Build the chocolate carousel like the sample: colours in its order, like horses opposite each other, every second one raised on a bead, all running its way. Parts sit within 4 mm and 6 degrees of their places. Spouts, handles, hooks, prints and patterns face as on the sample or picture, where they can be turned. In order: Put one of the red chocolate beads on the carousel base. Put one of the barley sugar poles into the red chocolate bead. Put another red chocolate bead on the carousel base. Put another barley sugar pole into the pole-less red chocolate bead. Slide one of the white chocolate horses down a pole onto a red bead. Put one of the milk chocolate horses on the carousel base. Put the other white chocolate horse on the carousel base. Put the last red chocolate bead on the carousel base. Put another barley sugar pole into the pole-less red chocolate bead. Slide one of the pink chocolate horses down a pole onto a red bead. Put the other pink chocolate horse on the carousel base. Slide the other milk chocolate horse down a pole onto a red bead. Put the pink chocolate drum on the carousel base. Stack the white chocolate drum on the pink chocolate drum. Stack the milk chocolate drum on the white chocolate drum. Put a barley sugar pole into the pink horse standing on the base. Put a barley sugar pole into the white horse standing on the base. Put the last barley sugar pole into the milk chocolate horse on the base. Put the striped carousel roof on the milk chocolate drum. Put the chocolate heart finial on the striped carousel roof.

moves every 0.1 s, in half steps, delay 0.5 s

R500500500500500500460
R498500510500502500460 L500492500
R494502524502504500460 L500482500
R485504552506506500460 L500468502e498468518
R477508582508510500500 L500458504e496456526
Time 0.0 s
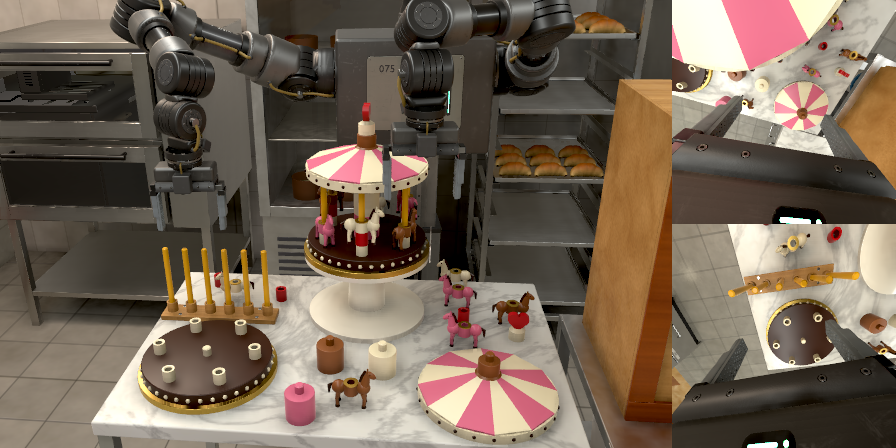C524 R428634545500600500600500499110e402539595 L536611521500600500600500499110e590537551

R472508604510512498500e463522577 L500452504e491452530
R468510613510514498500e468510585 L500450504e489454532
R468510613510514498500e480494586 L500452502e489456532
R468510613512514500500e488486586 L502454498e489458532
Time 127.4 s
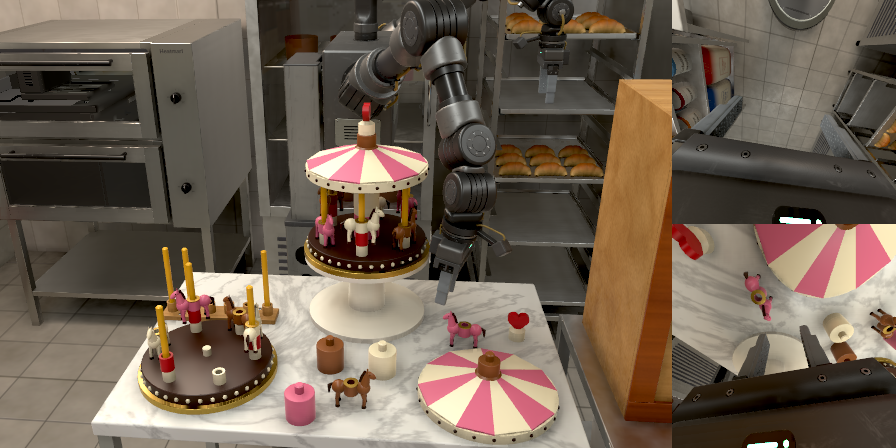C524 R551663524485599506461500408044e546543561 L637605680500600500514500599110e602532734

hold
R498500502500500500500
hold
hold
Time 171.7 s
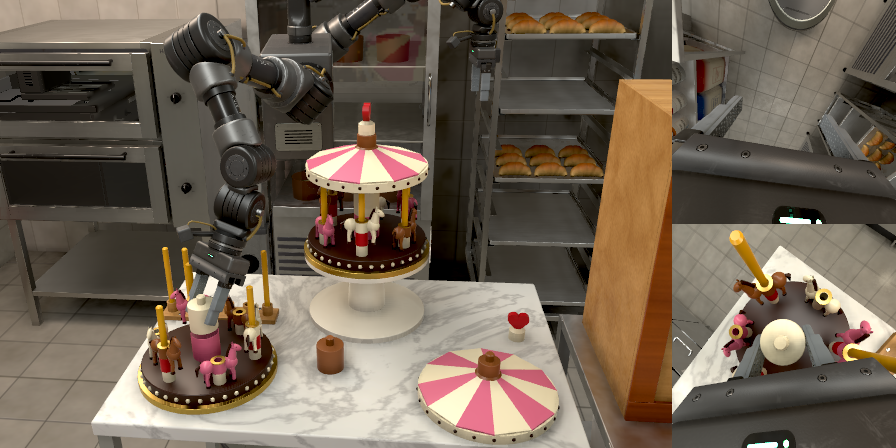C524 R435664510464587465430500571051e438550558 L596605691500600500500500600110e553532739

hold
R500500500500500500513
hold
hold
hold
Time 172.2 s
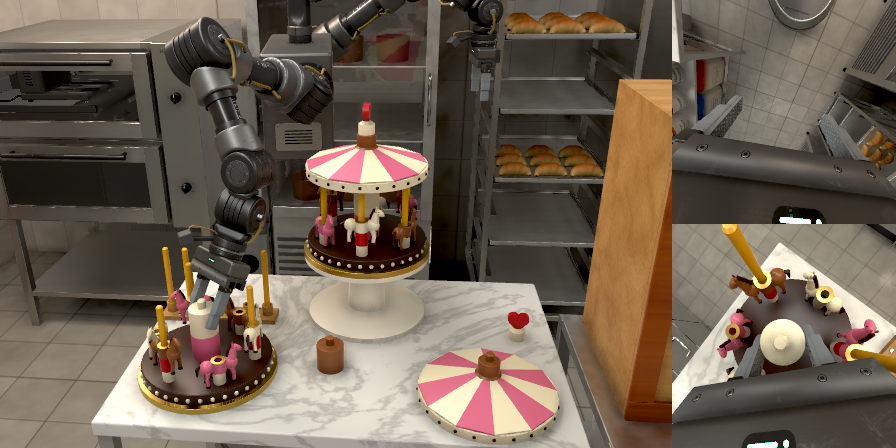C524 R435666510464587465430500571051e438552557 L596605691500600500500500600110e553532739

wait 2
R500484500500500500508
R500464500e490478518
R500432502
R500408504
R504392502502500498500
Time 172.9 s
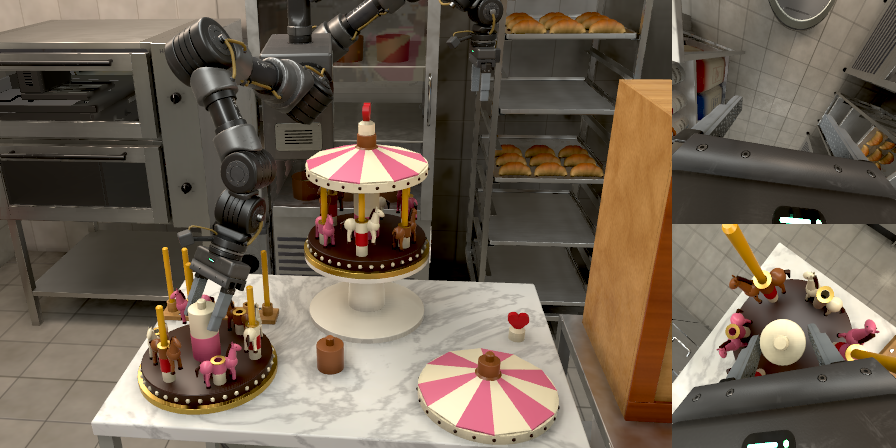C524 R435666510464587465430500571064e438552557 L596605691500600500500500600110e553532739

R516392500504500496500
R546418501512500488500
R576454501520500478500
R596498500524500472500
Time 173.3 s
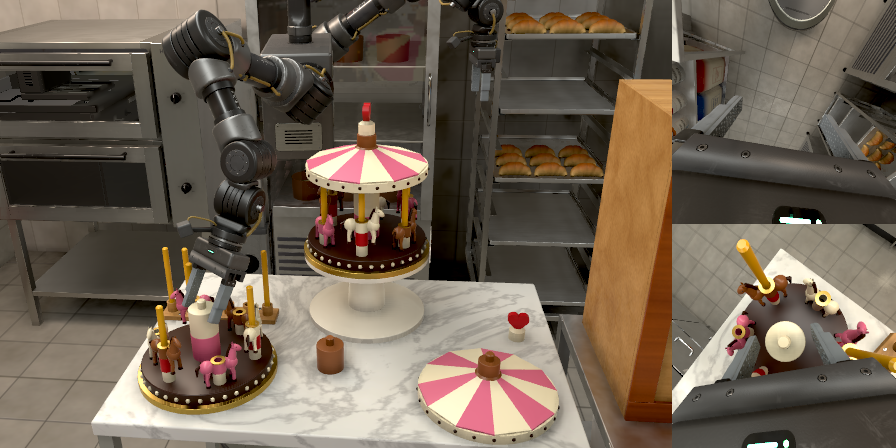C524 R435659510464587465430500571072e437547560 L596605691500600500500500600110e553532739

R602528498526500472500
R606544500529500470500
R604546500529500470500
R604544502527500470500
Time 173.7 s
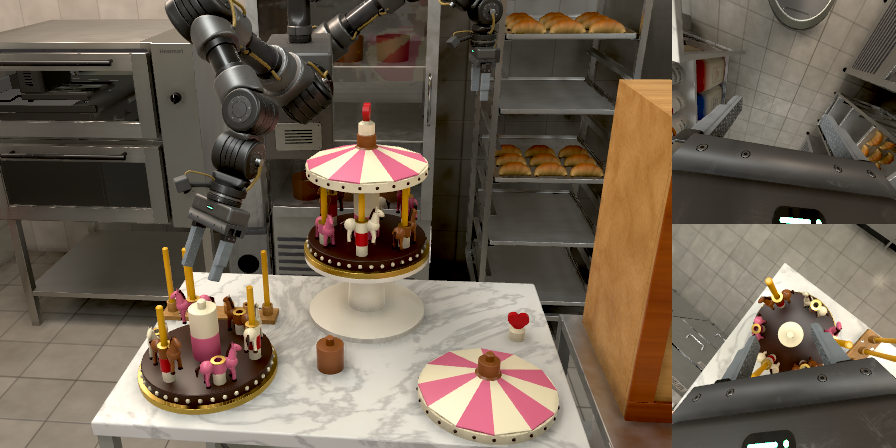C524 R439639510468589468430500571072e438534569 L596605691500600500500500600110e553532739

R606544504527500470500
R604550504527500470500
R596558502524500472500
R582572501520500476500
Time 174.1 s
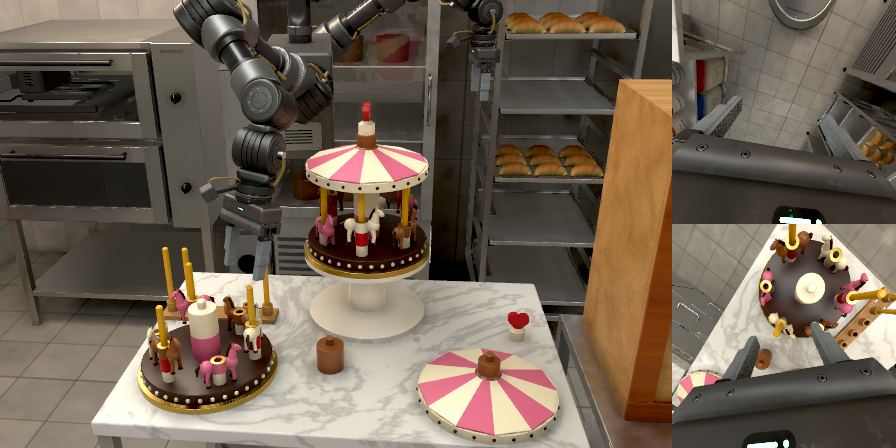C524 R459642511485598486430500571072e443537564 L596605691500600500500500600110e553532739

R562582501514500482500
R538580501508500490500
R520566500504500494500
R506546502
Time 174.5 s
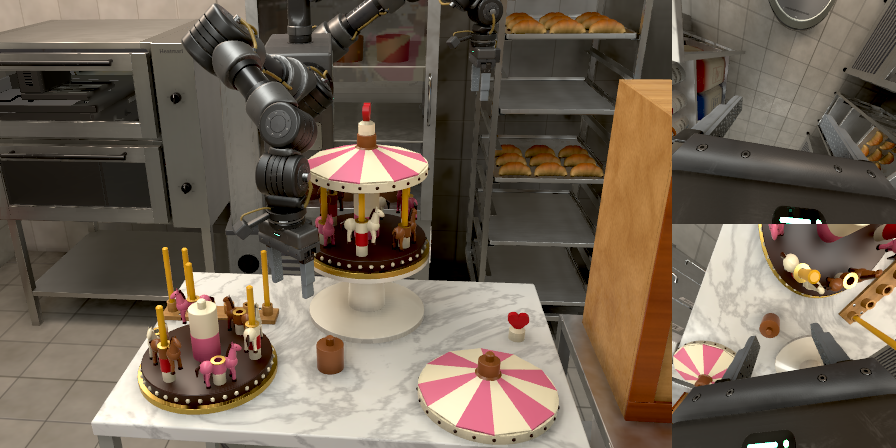C524 R481651512505600506430500571072e447548554 L596605691500600500500500600110e553532739

R502528502
R498512500
hold
R500500500
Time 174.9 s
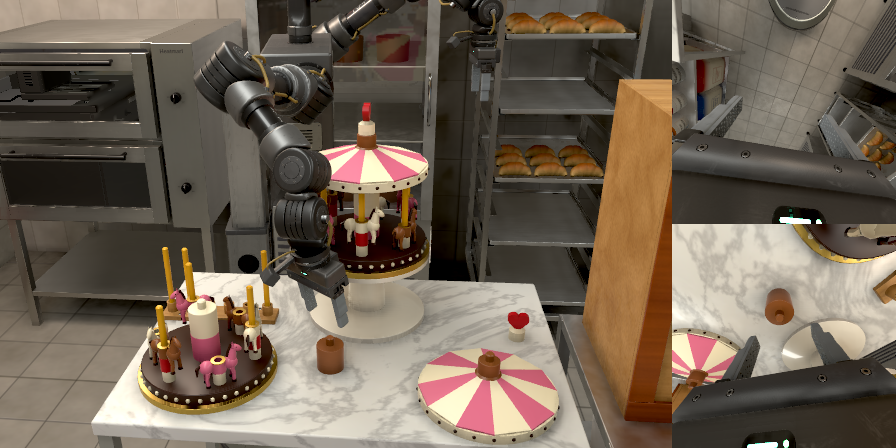C524 R494667512517597518430500571072e453563546 L596605691500600500500500600110e553532739

hold
hold
R500512502
R500530502
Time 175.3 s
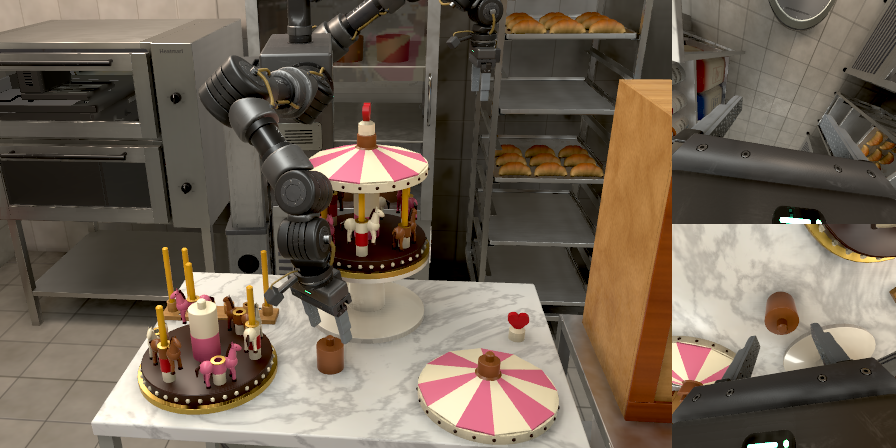C524 R495674512519597518430500571072e454567544 L596605691500600500500500600110e553532739

R500550500
R500558500
R500550500
R500534500
R500516500500500500500
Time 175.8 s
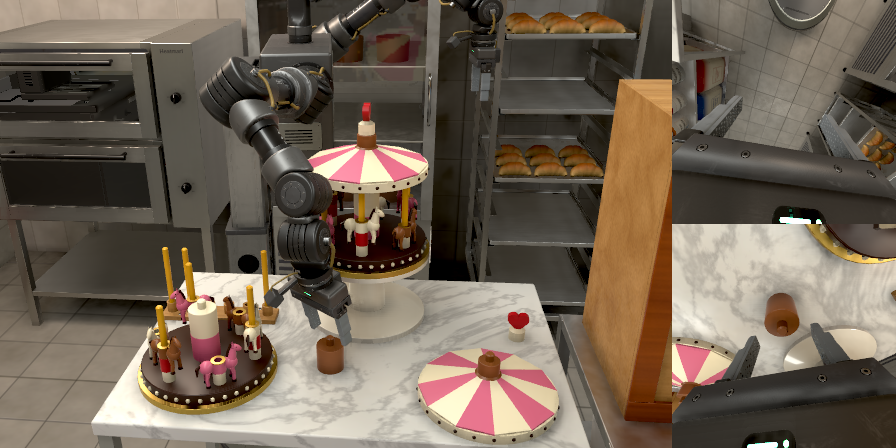C524 R495676512519597518430500571072e454568544 L596605691500600500500500600110e553532739

hold
hold
R500498500500500500476
hold
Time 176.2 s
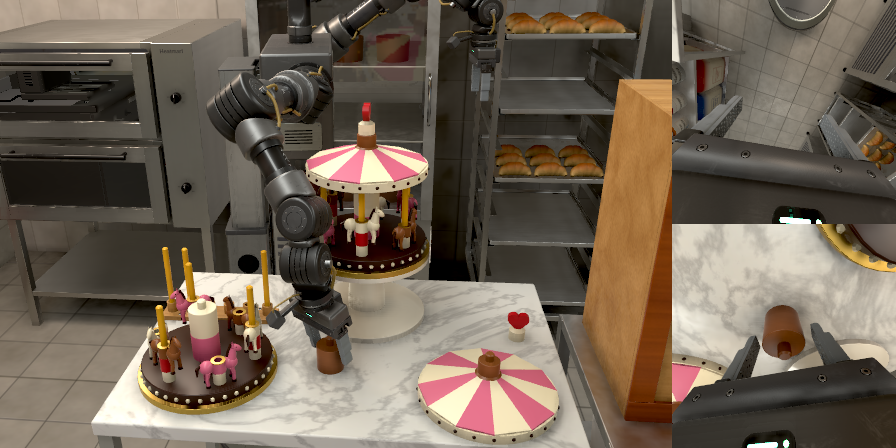C524 R495686512519597518430500571072e457574542 L596605691500600500500500600110e553532739

hold
hold
hold
hold
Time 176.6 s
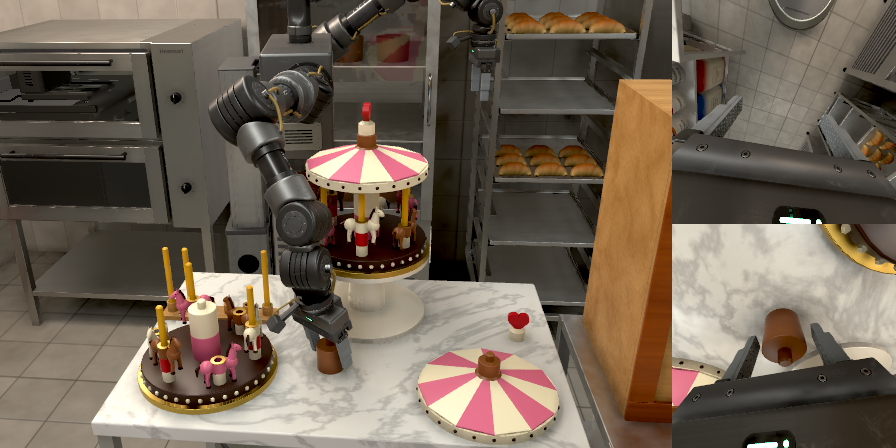C524 R495687512519597518430500571072e458576541 L596605691500600500500500600110e553532739

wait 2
R500484502
R500462502
R498430500
R498402502e470448521
R500384502
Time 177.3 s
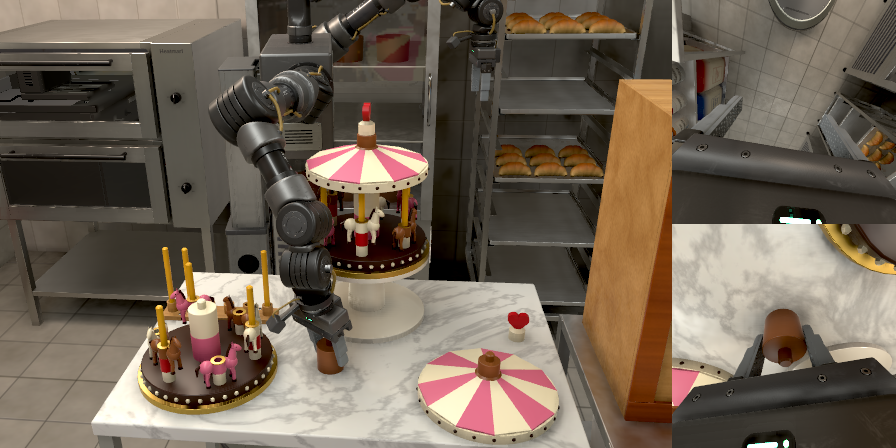C524 R495687512519597518430500571050e458575541 L596605691500600500500500600110e553532739

R500380502
R498382500
R492384502
R472392502
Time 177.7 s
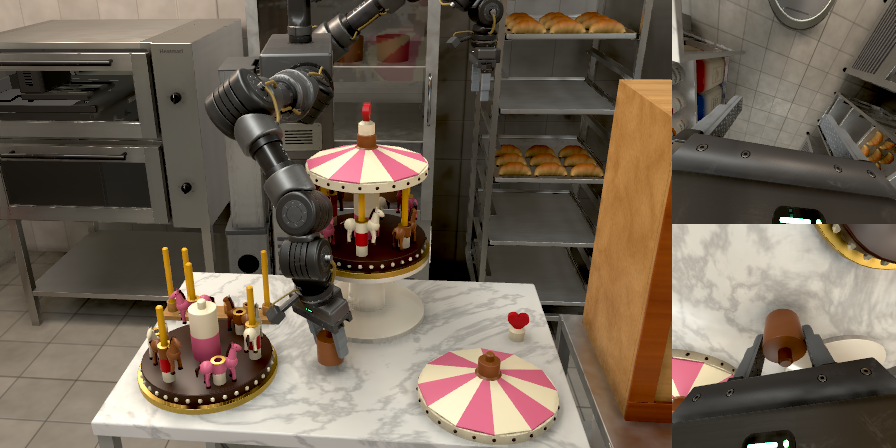C524 R495681512518597518430500571050e456571543 L596605691500600500500500600110e553532739

R444406503
R416432503
R396458504
R384480502
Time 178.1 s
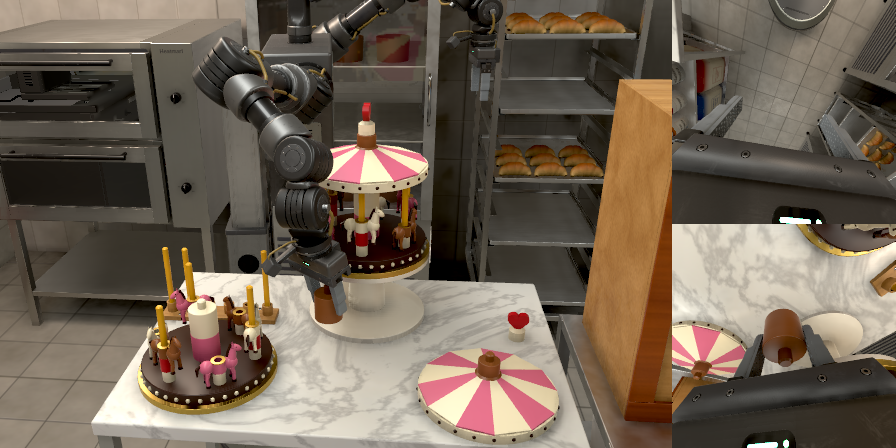C524 R495657512519597518430500571050e451558548 L596605691500600500500500600110e553532739

R382494502
R382502502
R384506504
R388516504
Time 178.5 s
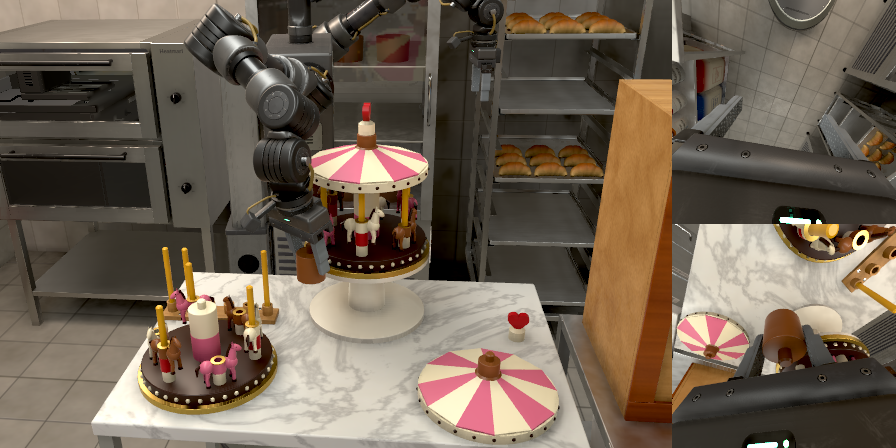C524 R485638512518597518430500571050e447546556 L596605691500600500500500600110e553532739

R396526504
R420538503
R446546501
R474542500
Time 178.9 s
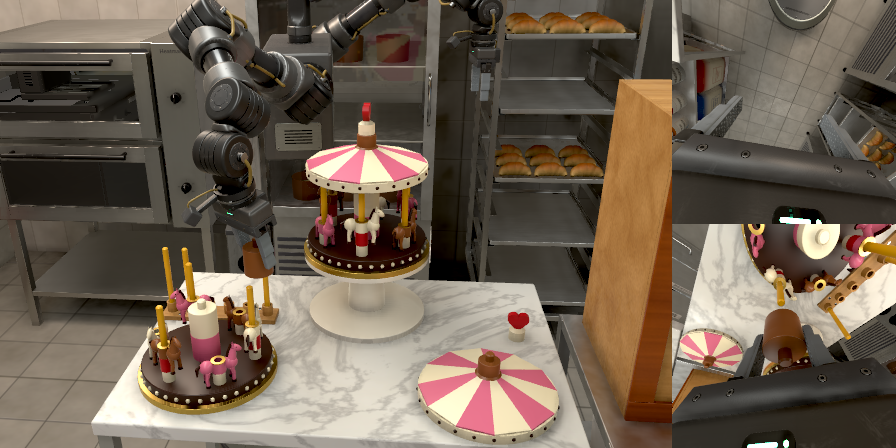C524 R461636512519596519430500571050e439543561 L596605691500600500500500600110e553532739

R490528500
R498512500
R500502502
hold
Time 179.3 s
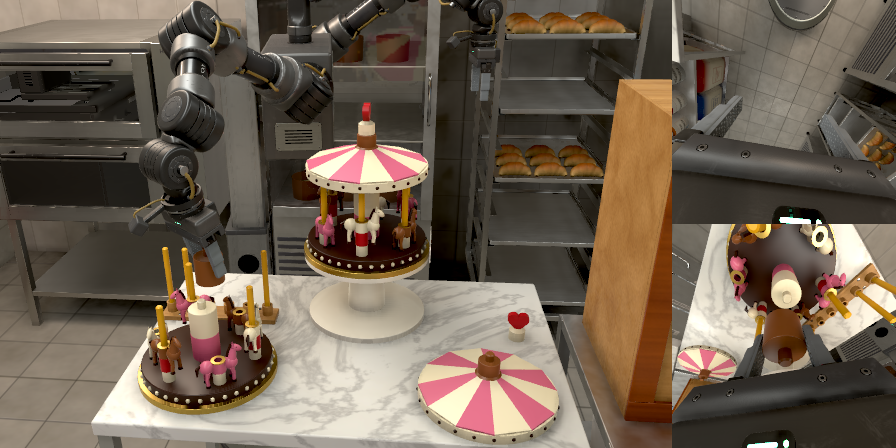C524 R440641512519596519430500571050e434547562 L596605691500600500500500600110e553532739

hold
hold
R500506500
R500514500
